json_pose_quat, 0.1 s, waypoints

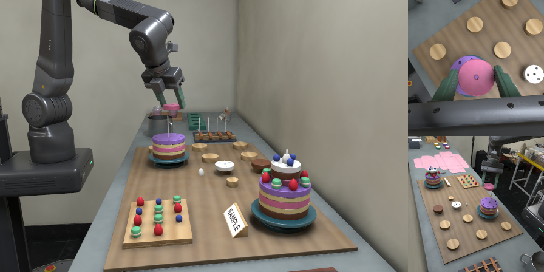R 478 -175 209, 29 43 -85, 83 -56 0, 56. Base. Camera 423 -1140 357, 15 96 -25, 99 -16 0
{"arm": {"position": [0.478, -0.175, 0.209], "rotation": [0.127, -0.848, -0.454, -0.242], "gripper": 0.056}, "base": [0.000, 0.000, 0.000]}

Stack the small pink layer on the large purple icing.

{"arm": {"position": [0.464, -0.156, 0.199], "rotation": [0.130, -0.845, -0.457, -0.243], "gripper": 0.048}}
